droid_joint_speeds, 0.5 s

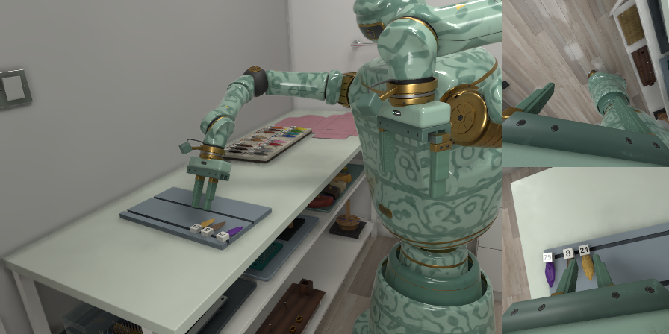R joints 117 32 -112 93 -107 55 10, 639 -100 78, 37 30 -88, 64 -77 1, 29. L joints 28 128 7 132 163 -98 67, 337 334 250, -4 0 -100, 1 -100 0, 110. Torso joints 194. Base. Camera 704 827 490, -21 -92 -33, -96 25 -10

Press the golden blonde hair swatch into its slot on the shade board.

[-0.14, -0.18, 0.03, -0.28, 0.06, -0.05, -0.09, 0.74, 0.00, 0.00, 0.00, 0.00, 0.00, 0.00, 0.00, 0.00, 0.000, 0.000, 0.000, 0.000]
